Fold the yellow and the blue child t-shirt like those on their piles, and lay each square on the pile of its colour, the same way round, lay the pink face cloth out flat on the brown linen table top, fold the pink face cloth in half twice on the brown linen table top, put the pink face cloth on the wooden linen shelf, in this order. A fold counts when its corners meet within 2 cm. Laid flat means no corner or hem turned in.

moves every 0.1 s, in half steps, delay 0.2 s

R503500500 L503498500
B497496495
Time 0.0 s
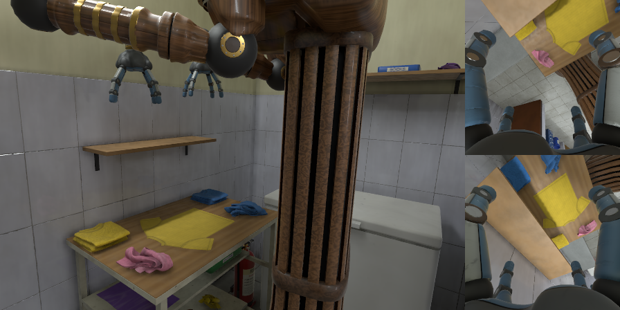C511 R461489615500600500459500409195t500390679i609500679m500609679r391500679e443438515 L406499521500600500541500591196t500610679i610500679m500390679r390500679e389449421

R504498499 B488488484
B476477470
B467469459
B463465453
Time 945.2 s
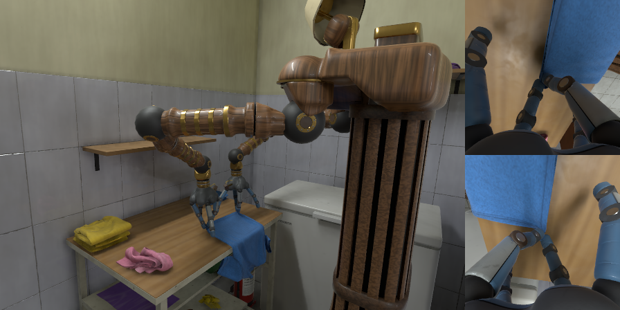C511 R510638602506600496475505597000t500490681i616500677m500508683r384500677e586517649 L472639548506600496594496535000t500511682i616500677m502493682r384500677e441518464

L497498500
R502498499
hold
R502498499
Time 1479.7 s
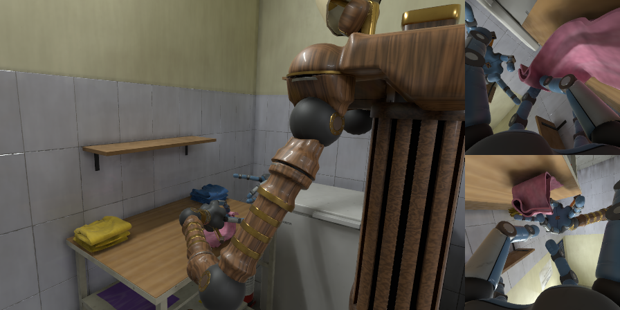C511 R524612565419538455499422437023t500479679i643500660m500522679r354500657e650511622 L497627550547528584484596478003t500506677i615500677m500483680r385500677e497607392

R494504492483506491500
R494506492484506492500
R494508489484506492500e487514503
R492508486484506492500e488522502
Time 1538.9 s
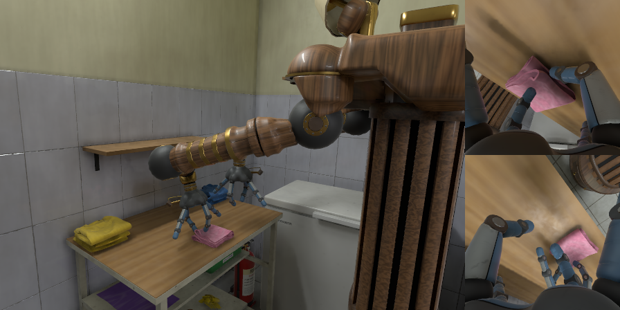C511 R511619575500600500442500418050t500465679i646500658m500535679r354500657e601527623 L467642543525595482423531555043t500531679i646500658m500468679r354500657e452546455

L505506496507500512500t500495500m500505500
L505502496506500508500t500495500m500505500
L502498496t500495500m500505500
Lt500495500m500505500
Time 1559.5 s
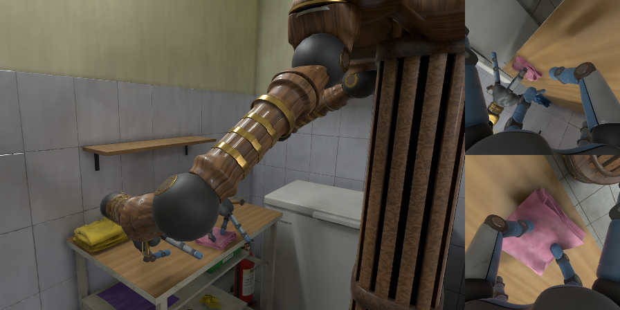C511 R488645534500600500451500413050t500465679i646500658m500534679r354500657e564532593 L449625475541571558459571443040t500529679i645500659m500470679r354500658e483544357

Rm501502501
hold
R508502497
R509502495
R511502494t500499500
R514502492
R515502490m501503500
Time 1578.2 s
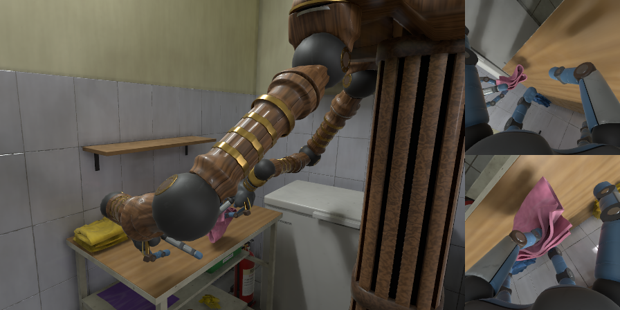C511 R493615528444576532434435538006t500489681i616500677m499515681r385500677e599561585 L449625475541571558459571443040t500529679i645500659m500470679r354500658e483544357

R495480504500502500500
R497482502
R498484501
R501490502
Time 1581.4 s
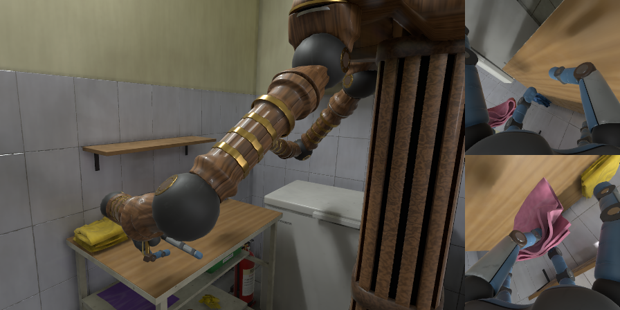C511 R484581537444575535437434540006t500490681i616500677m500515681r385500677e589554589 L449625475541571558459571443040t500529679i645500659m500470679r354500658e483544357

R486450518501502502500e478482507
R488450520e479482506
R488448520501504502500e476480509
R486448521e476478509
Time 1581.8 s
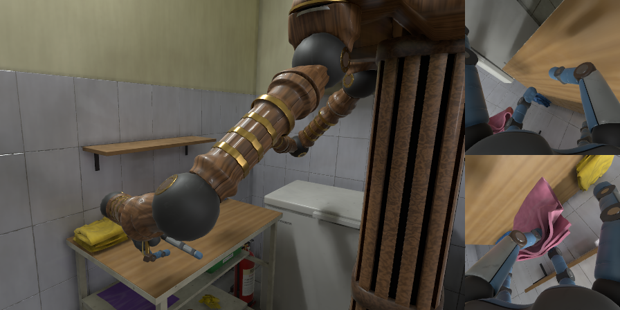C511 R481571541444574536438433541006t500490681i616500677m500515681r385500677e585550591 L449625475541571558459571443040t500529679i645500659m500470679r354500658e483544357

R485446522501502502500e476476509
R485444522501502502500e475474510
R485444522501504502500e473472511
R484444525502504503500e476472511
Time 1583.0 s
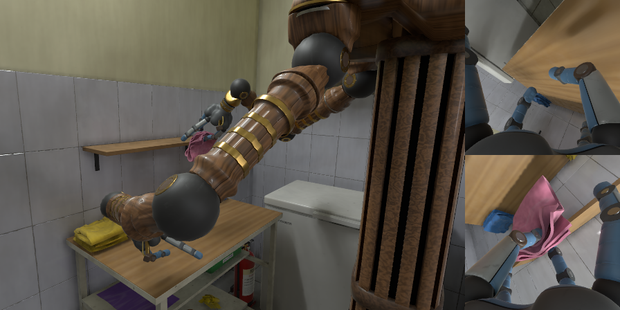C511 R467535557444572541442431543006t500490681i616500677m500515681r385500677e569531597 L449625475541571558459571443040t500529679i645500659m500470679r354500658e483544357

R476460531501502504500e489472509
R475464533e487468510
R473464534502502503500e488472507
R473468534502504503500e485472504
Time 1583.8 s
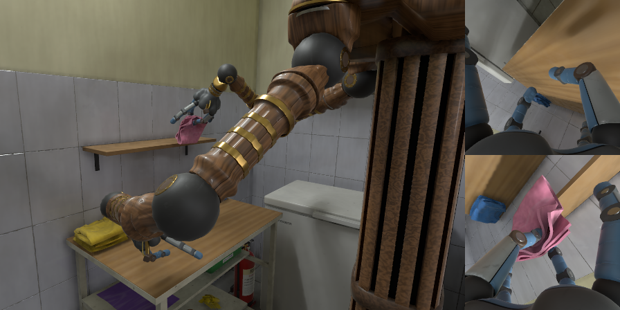C511 R453519573444570545446428543006t500490681i616500677m500515681r385500677e563518600 L449625475541571558459571443040t500529679i645500659m500470679r354500658e483544357

R464474539501502504500e487472503
R464476541501502504500
R465482540502502503500
R465484540502504503500
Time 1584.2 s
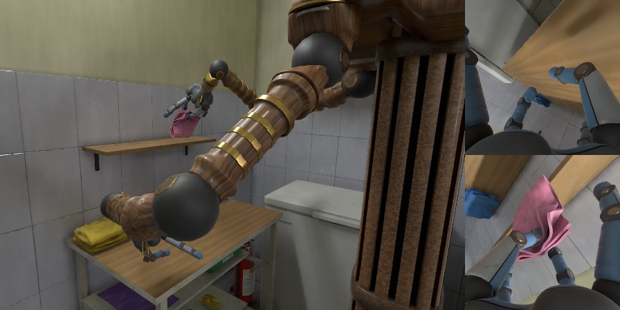C511 R444514582444569547448427544006t500490681i616500677m500515681r385500677e560513601 L449625475541571558459571443040t500529679i645500659m500470679r354500658e483544357

R466488537
R467492536502502503500e489482499
R467496536
R469498535501502504500
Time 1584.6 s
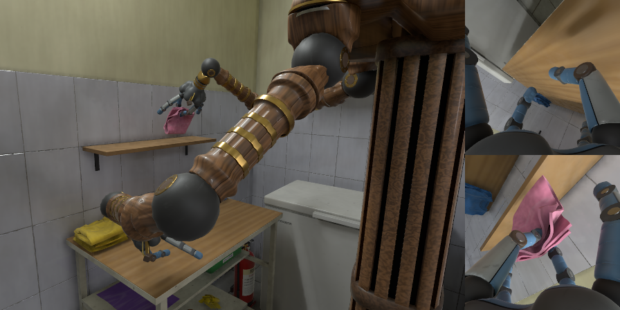C511 R435511590445568549449426545006t500490681i616500677m500516681r385500677e557509600 L449625475541571558459571443040t500529679i645500659m500470679r354500658e483544357

R470500534
R472500532502502503500
R472500530
R473502527e487488493
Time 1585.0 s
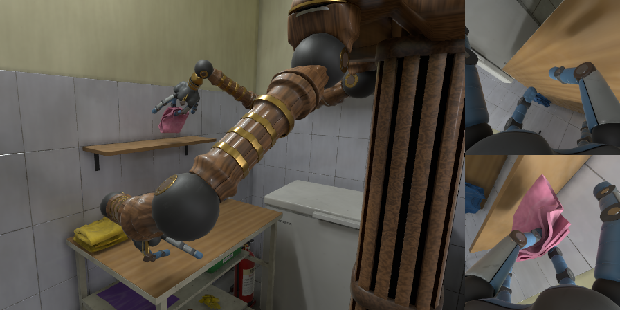C511 R427511598445566550451425545006t500490681i616500677m500516681r385500677e555507599 L449625475541571558459571443040t500529679i645500659m500470679r354500658e483544357

R474502528502500503500e489486496
R475504530
R477506526
R477504523501502502500
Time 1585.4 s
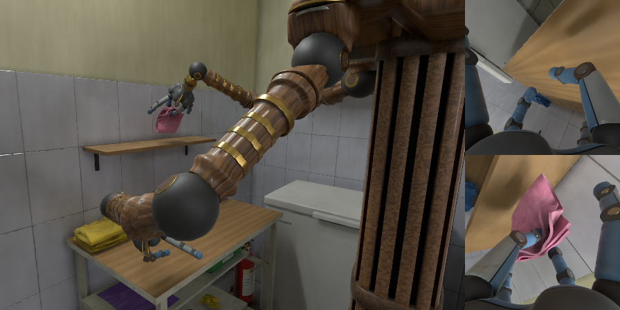C511 R420512604444565552452424544006t500490681i616500677m500516681r385500677e553504598 L449625475541571558459571443040t500529679i645500659m500470679r354500658e483544357

R479504522
R481506521
R483506521500500503500
R485506520
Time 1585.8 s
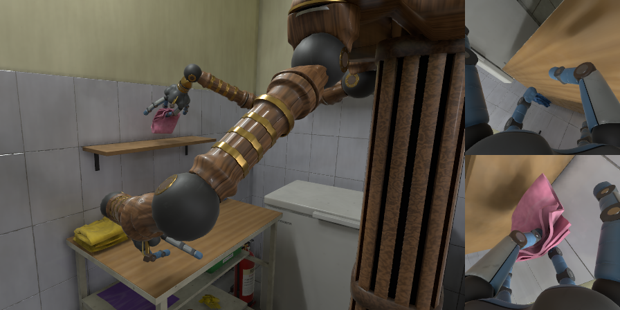C511 R415514609445565552453424545006t500490681i616500677m500516681r385500677e550503596 L449625475541571558459571443040t500529679i645500659m500470679r354500658e483544357

R493502511501500502500
hold
R506498501
hold
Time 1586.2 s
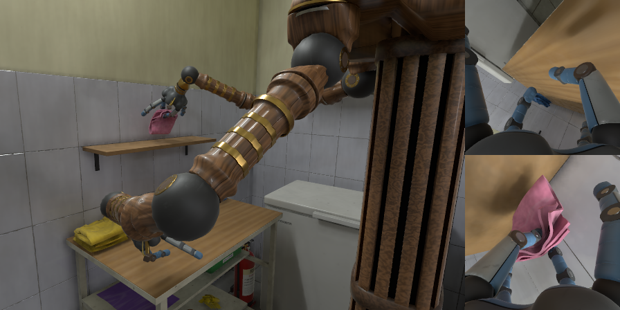C511 R412515612444564553453423544006t500490681i616500677m500516681r385500677e548503595 L449625475541571558459571443040t500529679i645500659m500470679r354500658e483544357

hold
hold
hold
hold
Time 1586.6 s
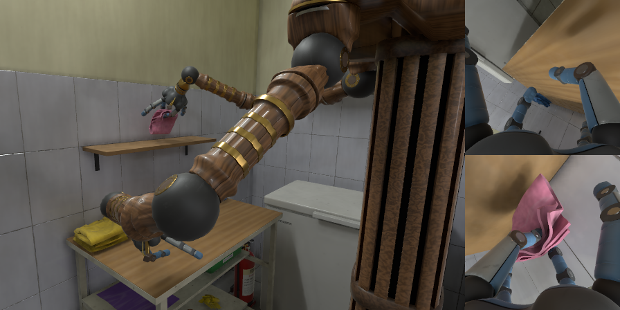C511 R412515612444564553453423544006t500490681i616500677m500516681r385500677e549503595 L449625475541571558459571443040t500529679i645500659m500470679r354500658e483544357

hold
hold
R506498501
hold
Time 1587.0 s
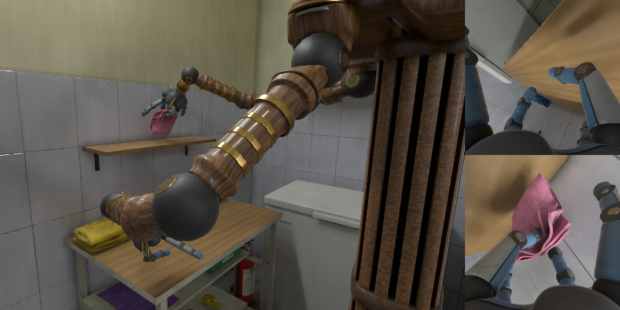C511 R412515612444564553453423544006t500490681i616500677m500516681r385500677e549503595 L449625475541571558459571443040t500529679i645500659m500470679r354500658e483544357

hold
hold
hold
hold
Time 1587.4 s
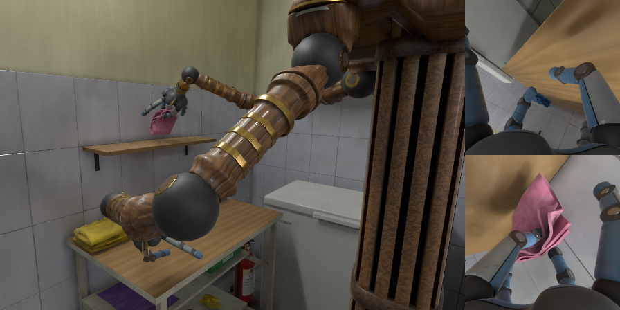C511 R412515612444564553453423544006t500490681i616500677m500516681r385500677e549503595 L449625475541571558459571443040t500529679i645500659m500470679r354500658e483544357

hold
hold
hold
R501498502
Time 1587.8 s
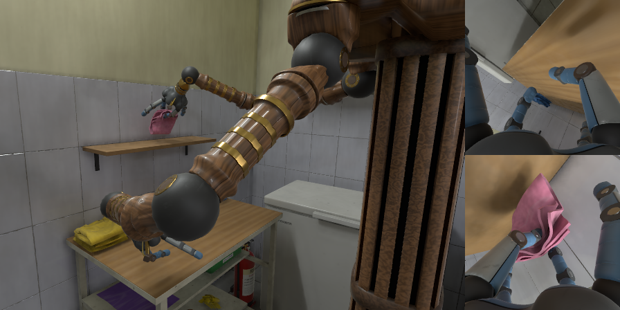C511 R412515612444564553453423544006t500490681i616500677m500516681r385500677e549503595 L449625475541571558459571443040t500529679i645500659m500470679r354500658e483544357

R497498505
R495498507
R495500507
R492500506501500502500
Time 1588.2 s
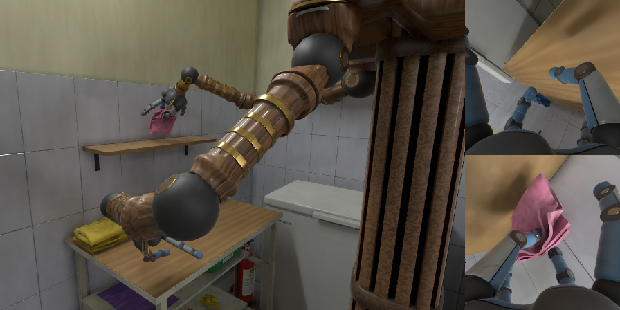C511 R411515613444564553453424544006t500490681i616500677m500516681r385500677e548503594 L449625475541571558459571443040t500529679i645500659m500470679r354500658e483544357

R492500506
R494502505e489492493
R495502507501500502500e491492495
R493504508
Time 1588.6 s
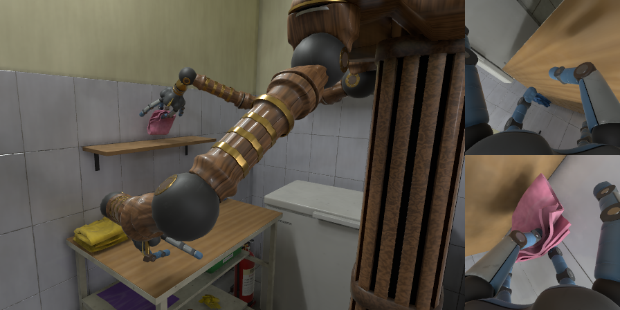C511 R408516614444564553454423544006t500490681i616500677m500516681r385500677e547502593 L449625475541571558459571443040t500529679i645500659m500470679r354500658e483544357

R493506508
R495506507
R495506507501500502500
R495508507
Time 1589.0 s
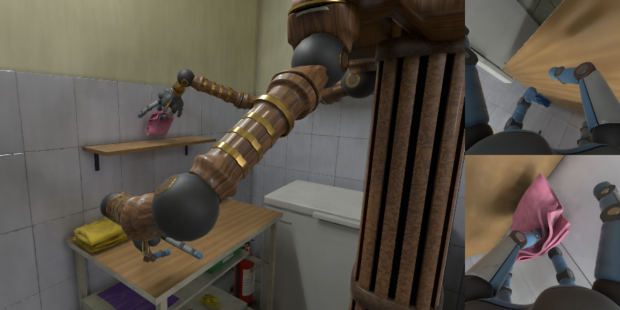C511 R406518616444564553454423544006t500490681i616500677m500516681r385500677e545502592 L449625475541571558459571443040t500529679i645500659m500470679r354500658e483544357

R497510505
R498512507
R498512504
R500512503
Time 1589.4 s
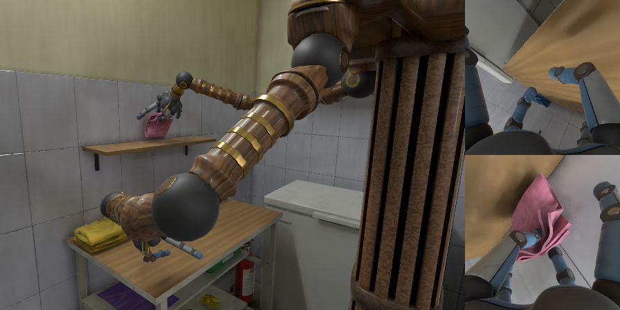C511 R404521617444563554454422543006t500490681i616500677m500516682r385500677e545503591 L449625475541571558459571443040t500529679i645500659m500470679r354500658e483544357

R503514500
R510514497
R515510493500498500500
R517506492500496500500
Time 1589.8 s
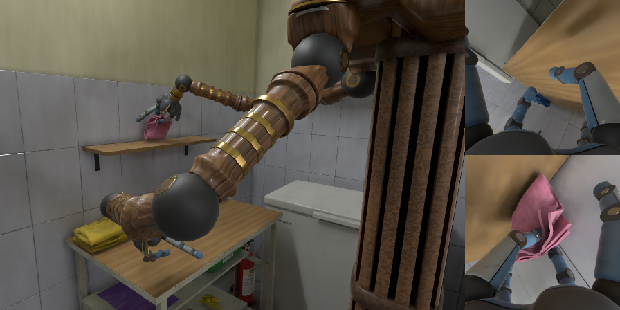C511 R404524617444563554454422543006t500490681i616500677m500516682r385500677e545505591 L449625475541571558459571443040t500529679i645500659m500470679r354500658e483544357

R518504494
R519504492497498500500
R518502491e507500505
R515502490499498498500
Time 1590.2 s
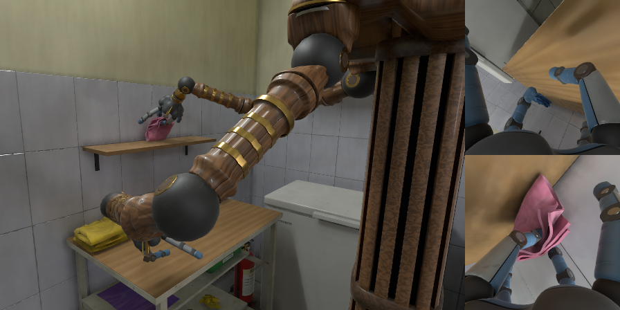C511 R407525615443563552453423543006t500490681i616500677m500516682r385500677e548508593 L449625475541571558459571443040t500529679i645500659m500470679r354500658e483544357

R517502492
R517504492499498498500
R515504493
R515504493500498500500
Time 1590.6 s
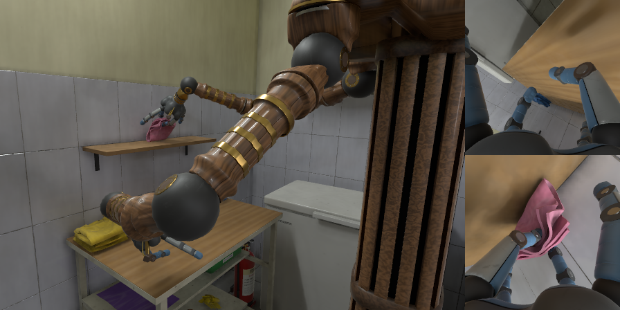C511 R410526613443564551452423543006t500490681i616500677m500516681r385500677e550508595 L449625475541571558459571443040t500529679i645500659m500470679r354500658e483544357

R514504492
R513504494500498500500
R512504496
R512504496500498500500
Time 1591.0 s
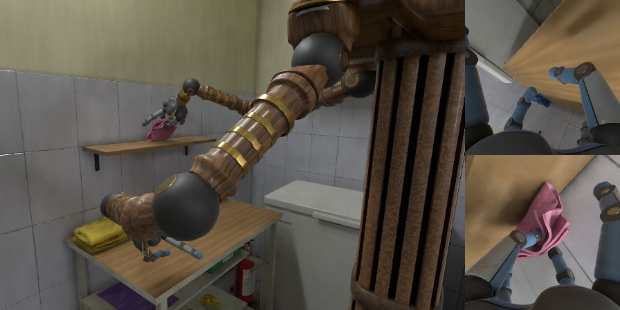C511 R412528611442564550451423542006t500490681i616500677m500516681r385500677e552511595 L449625475541571558459571443040t500529679i645500659m500470679r354500658e483544357

R511504494
R509504495
R509504495498498501500
hold
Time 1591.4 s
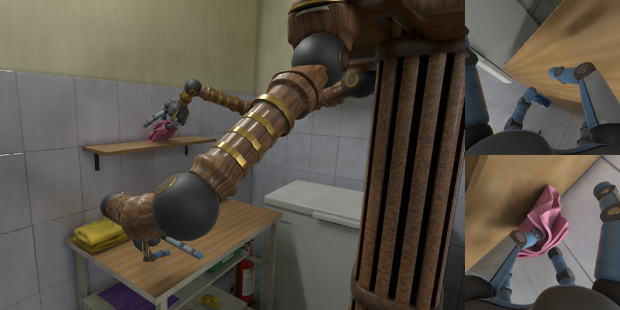C511 R414529610441564550451423541006t500490681i616500677m500516681r385500677e554512596 L449625475541571558459571443040t500529679i645500659m500470679r354500658e483544357

R506498501500500500500
hold
hold
hold
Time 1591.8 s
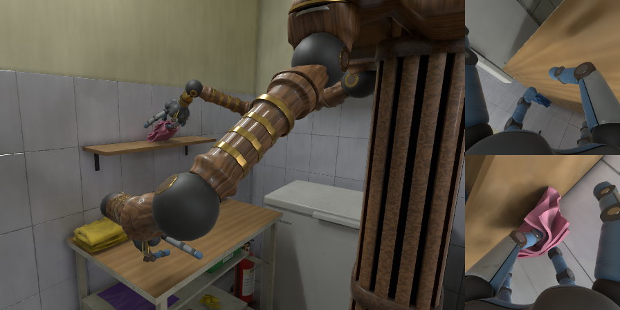C511 R414530610441564549451423541006t500490681i616500677m500516681r385500677e554513596 L449625475541571558459571443040t500529679i645500659m500470679r354500658e483544357

hold
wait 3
R507500499
R510500497499498498500
R511500494498498497500
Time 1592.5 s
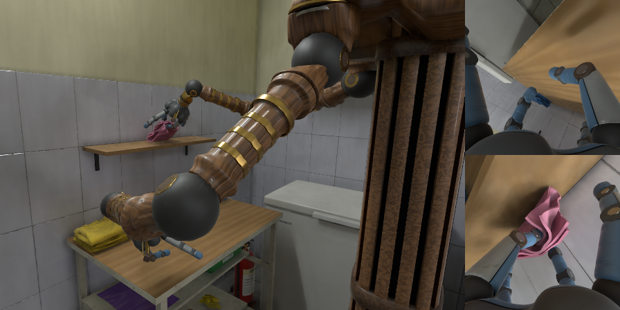C511 R414530610441564549451423541006t500490681i616500677m500516681r385500677e555513596 L449625475541571558459571443040t500529679i645500659m500470679r354500658e483544357

R511500494496498495500
R511502494496498495500
R513502494496498495500
R513502494496498495500
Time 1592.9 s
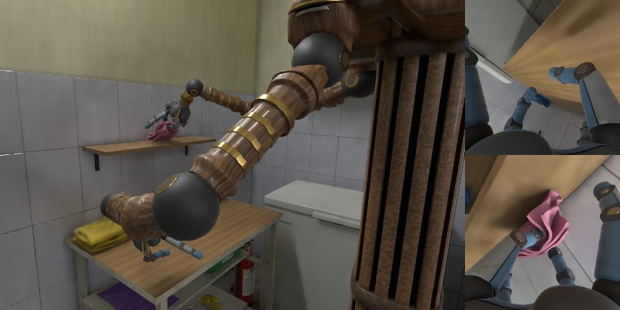C511 R416531608442567547448426542006t500490681i616500677m500516681r385500677e555513597 L449625475541571558459571443040t500529679i645500659m500470679r354500658e483544357

R512504493496498495500
R512506493496498495500
R512504493496498495500e498494501
R512504493496498495500
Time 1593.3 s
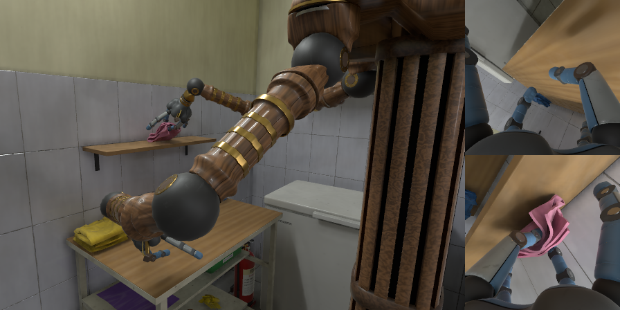C511 R418532607444570544444429543006t500490681i616500677m500515681r385500677e556513597 L449625475541571558459571443040t500529679i645500659m500470679r354500658e483544357

R512504493495496494500
R512504493493496495500
R511504494495498497500
R509506495498498497500
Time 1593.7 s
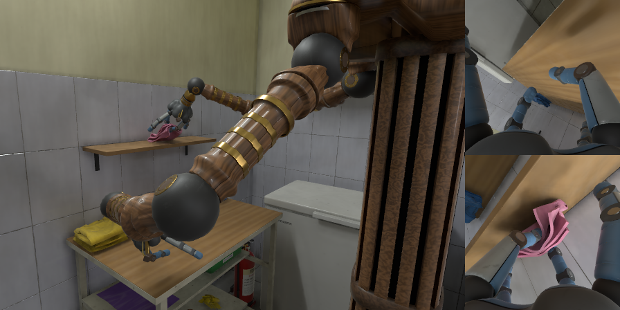C511 R420533605446574540441433544006t500490681i616500677m500515681r385500677e556513598 L449625475541571558459571443040t500529679i645500659m500470679r354500658e483544357

R509506495498498497500
R509504495496498495500
R509502498
hold
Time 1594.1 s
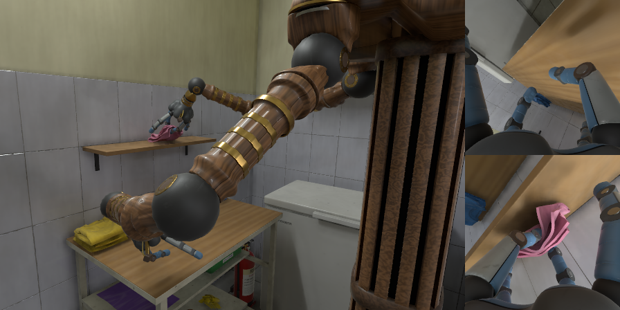C511 R421535604447576538438435544006t500490681i616500677m500515681r385500677e556513598 L449625475541571558459571443040t500529679i645500659m500470679r354500658e483544357

hold
R504498499
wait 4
R504500499
R508502497
R510504497
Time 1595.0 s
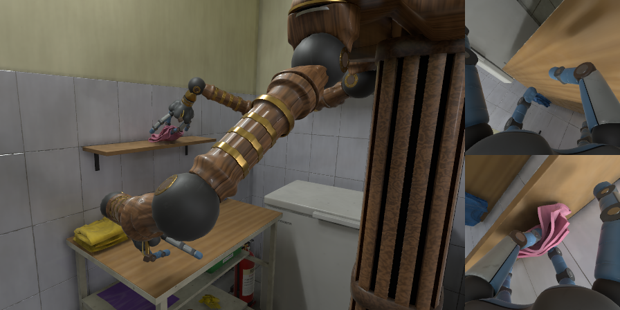C511 R422535604447576537438436544006t500490681i616500677m500515681r385500677e557513598 L449625475541571558459571443040t500529679i645500659m500470679r354500658e483544357

R510506497
R510506497501500502500
R512508498
R512508498
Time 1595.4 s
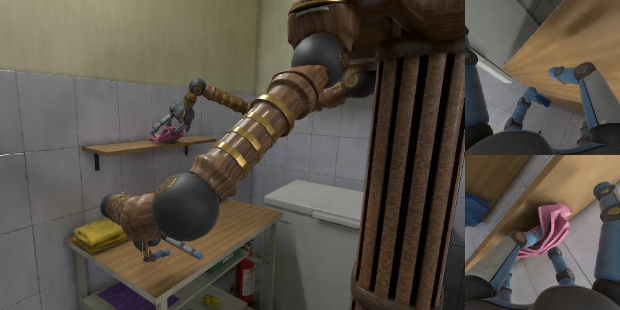C511 R423537603447576537438435544006t500490681i616500677m500515681r385500677e558515598 L449625475541571558459571443040t500529679i645500659m500470679r354500658e483544357

R510508500
R510508500501500502500
R509510498502500503500
R507510499502500503500
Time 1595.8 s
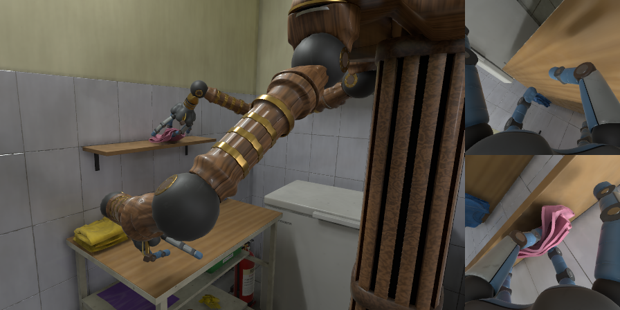C511 R424539602447576538438435544006t500490681i616500677m500515681r385500677e560518598 L449625475541571558459571443040t500529679i645500659m500470679r354500658e483544357

R507510499502500503500e506506501
R508510501502500503500e507506502
R508508501502500503500
R507506502
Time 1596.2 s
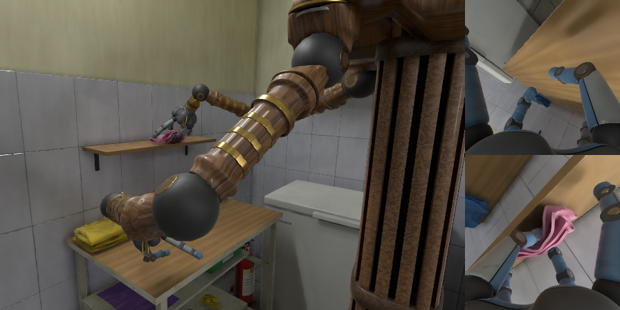C511 R425542602445574539440432542006t500490681i616500677m500515681r385500677e562520599 L449625475541571558459571443040t500529679i645500659m500470679r354500658e483544357

R506506501501500502500
hold
hold
hold
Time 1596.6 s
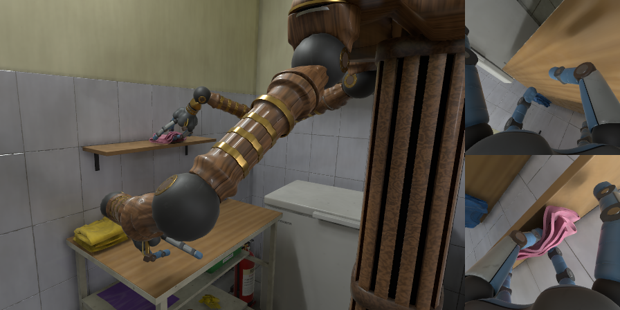C511 R426543602444572540441431542006t500490681i616500677m500515681r385500677e563521599 L449625475541571558459571443040t500529679i645500659m500470679r354500658e483544357

R504498502
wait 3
R501498502
R500498503499500498500
R498498504
R498498504496500498500
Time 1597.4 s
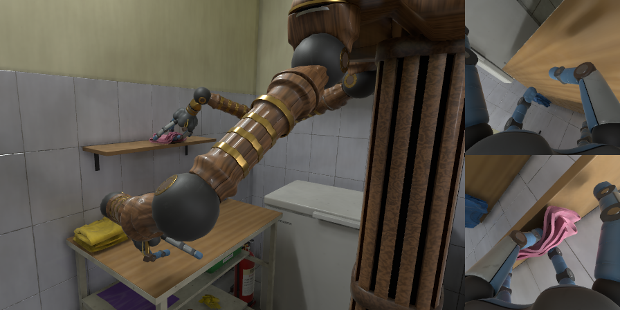C511 R425543603444572540441431542006t500490681i616500677m500515681r385500677e563521599 L449625475541571558459571443040t500529679i645500659m500470679r354500658e483544357

R498496507496500498500
R498496507498500497500
R498496507498500497500
R497496505498500497500
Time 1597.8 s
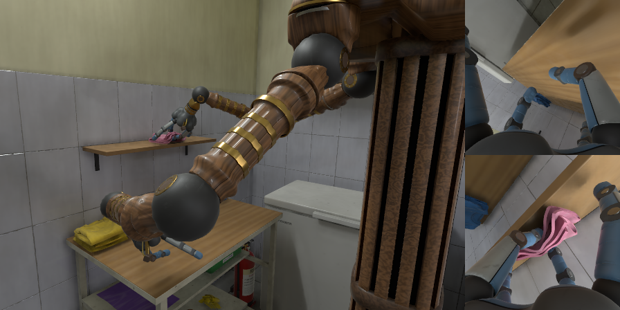C511 R424543604445574539440433543006t500490681i616500677m500515681r385500677e561520598 L449625475541571558459571443040t500529679i645500659m500470679r354500658e483544357

R497498505498500497500
R497498505496500495500
R497498505
R497498505498500497500
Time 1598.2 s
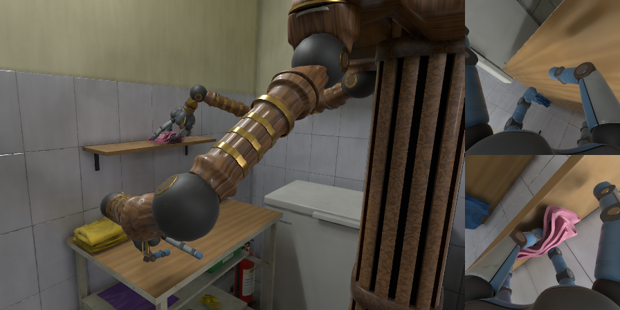C511 R423543605448577537438436544006t500490681i616500677m500515681r385500677e558517597 L449625475541571558459571443040t500529679i645500659m500470679r354500658e483544357

R499496506
R501496504499500498500
R501498502
hold
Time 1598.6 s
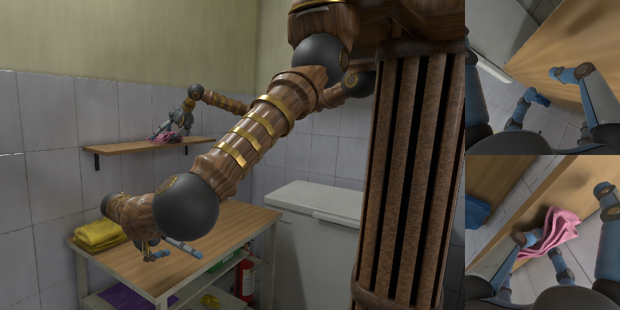C511 R422543606449578536436438545006t500490681i616500677m500515681r385500677e557516597 L449625475541571558459571443040t500529679i645500659m500470679r354500658e483544357

hold
hold
R500498503
R497498505
R495498507
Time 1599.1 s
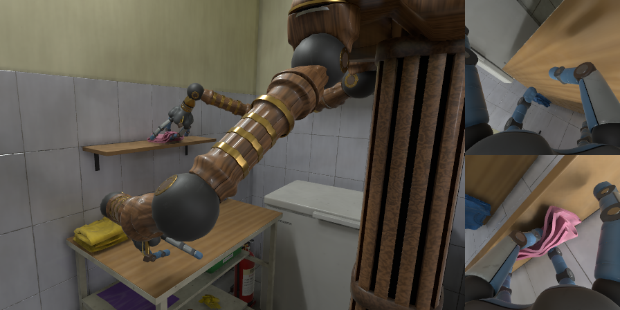C511 R421543606450579536436438546006t500490681i616500677m500515681r385500677e556516597 L449625475541571558459571443040t500529679i645500659m500470679r354500658e483544357

R495498509
R495498509
R493498508
R495498507
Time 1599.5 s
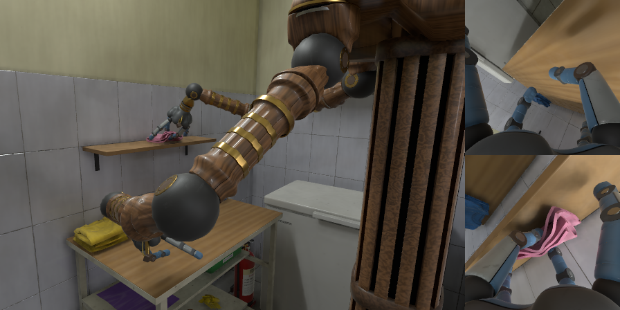C511 R419543608450579536436438546006t500490681i616500677m500515681r385500677e555515596 L449625475541571558459571443040t500529679i645500659m500470679r354500658e483544357

R495498507e489486496
R497498505
R497498505
R498498504
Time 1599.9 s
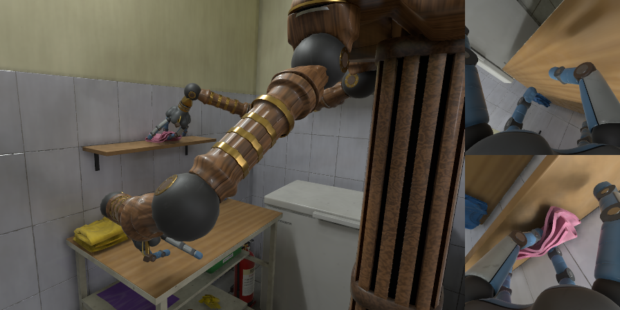C511 R417543609450579536436438546006t500490681i616500677m500515681r385500677e554513596 L449625475541571558459571443040t500529679i645500659m500470679r354500658e483544357

R500496503
hold
hold
hold
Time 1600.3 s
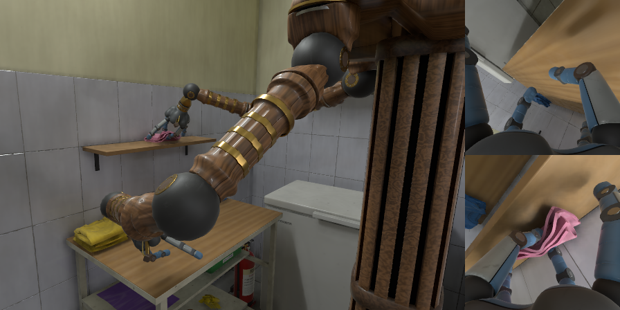C511 R416543610450579536436438546006t500490681i616500677m500515681r385500677e553512595 L449625475541571558459571443040t500529679i645500659m500470679r354500658e483544357

R507498499
R507498499501502502500
R506498498
R508498497
R508498497
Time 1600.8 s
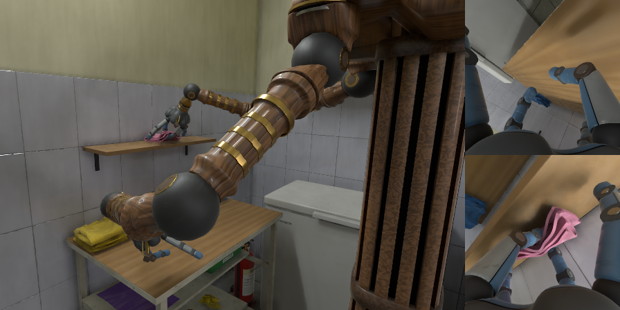C511 R416543609449578537437437546006t500490681i616500677m500515681r385500677e553513595 L449625475541571558459571443040t500529679i645500659m500470679r354500658e483544357

hold
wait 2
R500498503498498501500t500512493i501500500m500483491r498500499
R495496507497498500500t500502496i511500494m500494494r488500494
R496496508t500488498i517500491m500508497r479500489
